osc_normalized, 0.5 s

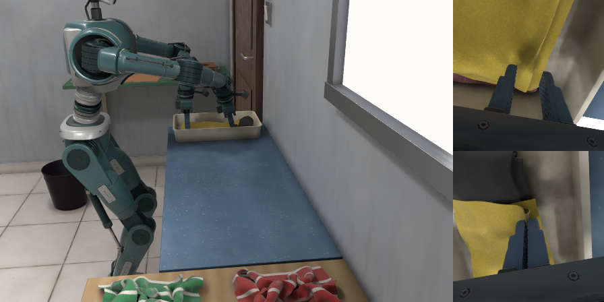R 530 18 853, 23 24 -94, 4 -97 -24, 2. L 343 34 853, 0 0 -100, -2 -100 0, 28. Base. Camera 304 -1736 1428, 11 92 -37, 99 -12 -2

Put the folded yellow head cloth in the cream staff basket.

[0.000, 0.000, 0.000, 0.000, 0.000, 0.000, 1.00, 0.029, 0.032, -0.101, -0.003, -0.009, 0.001, 0.63, 0.000, 0.000, 0.000]
